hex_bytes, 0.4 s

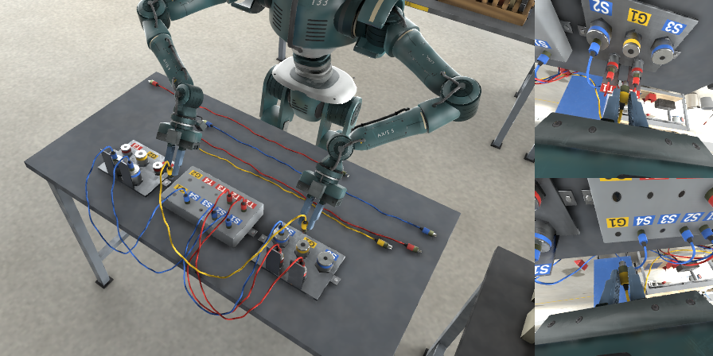R -240 918 849, -24 77 -59, 93 1 -37, 16. L 125 915 672, -35 77 -53, 83 -1 -56, 16. Base. Camera 1069, 2 74 67, 100 -3 0

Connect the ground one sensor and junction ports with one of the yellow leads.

91A7FC969800800800FFF9597FC926800800800FF0800800800
